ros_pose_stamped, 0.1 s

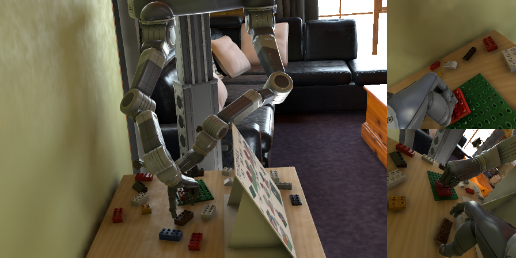R 464 -318 47, 0 0 -100, -56 83 0, 76, tips 15 1 124, 24 92 125, 7 92 126, -10 40 66, -22 39 60. L 313 -248 40, -2 -2 -100, 15 99 -3, 0, tips 21 -44 80, 19 -39 121, 6 -44 74, -10 -40 66, -22 -39 60. Base. Camera 1776 -780 777, -88 35 -32, 39 92 -8
right_pose: {position: {x: 0.4642, y: -0.3175, z: 0.0470}, orientation: {x: -0.295, y: 0.955, z: 0.001, w: 0.003}}
right_gripper: {position: 0.0763}
right_thumb: {thumb_x: 0.0148, thumb_y: 0.0008, thumb_z: 0.1240}
right_index: {index_x: 0.0236, index_y: 0.0920, index_z: 0.1253}
right_middle: {middle_x: 0.0067, middle_y: 0.0921, middle_z: 0.1256}
right_ring: {ring_x: -0.0099, ring_y: 0.0402, ring_z: 0.0660}
right_little: {little_x: -0.0216, little_y: 0.0393, little_z: 0.0595}
left_pose: {position: {x: 0.3129, y: -0.2482, z: 0.0399}, orientation: {x: -0.075, y: -0.997, z: 0.012, w: 0.009}}
left_gripper: {position: 0.0000}
left_thumb: {thumb_x: 0.0213, thumb_y: -0.0438, thumb_z: 0.0803}
left_index: {index_x: 0.0188, index_y: -0.0392, index_z: 0.1208}
left_middle: {middle_x: 0.0062, middle_y: -0.0440, middle_z: 0.0739}
left_ring: {ring_x: -0.0102, ring_y: -0.0401, ring_z: 0.0664}
left_little: {little_x: -0.0224, little_y: -0.0388, little_z: 0.0597}
base: {forward: 0.0000, left: 0.0000, turn_left: 0.000}

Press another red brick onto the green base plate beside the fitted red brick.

right_pose: {position: {x: 0.4651, y: -0.3177, z: 0.0468}, orientation: {x: -0.295, y: 0.956, z: 0.000, w: 0.002}}
right_gripper: {position: 0.0764}
right_thumb: {thumb_x: 0.0155, thumb_y: 0.0010, thumb_z: 0.1241}
right_index: {index_x: 0.0236, index_y: 0.0928, index_z: 0.1252}
right_middle: {middle_x: 0.0067, middle_y: 0.0920, middle_z: 0.1256}
right_ring: {ring_x: -0.0100, ring_y: 0.0406, ring_z: 0.0654}
right_little: {little_x: -0.0215, little_y: 0.0393, little_z: 0.0598}
left_pose: {position: {x: 0.3125, y: -0.2393, z: 0.0215}, orientation: {x: -0.078, y: -0.997, z: 0.001, w: 0.007}}
left_thumb: {thumb_x: 0.0217, thumb_y: -0.0447, thumb_z: 0.0810}
left_index: {index_x: 0.0158, index_y: -0.0558, index_z: 0.1269}
left_middle: {middle_x: 0.0063, middle_y: -0.0439, middle_z: 0.0738}
left_little: {little_x: -0.0219, little_y: -0.0383, little_z: 0.0600}
base: {forward: 0.0001, left: 0.0001, turn_left: 0.000}
